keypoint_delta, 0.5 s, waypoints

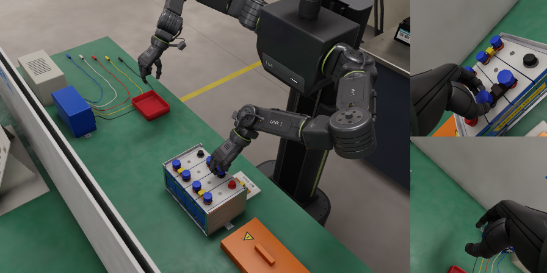R -185 786 1072, 0 100 0, -80 0 -61, 21, tips 13 16 105, 13 62 105, 5 36 62, -8 34 56, -18 33 50. L 51 899 764, 2 100 1, 86 -2 50, 20, tips 13 -23 104, 20 -56 105, 5 -56 104, -8 -36 47, -19 -35 42. Base. Camera 1055, 0 71 71, 100 0 0

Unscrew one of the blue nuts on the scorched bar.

R499501501t500500500i501500500m500500499r500500500l500500500 L500500500461500504529499494t503486496i499506499m500507498r500500500l500500500 B500500500
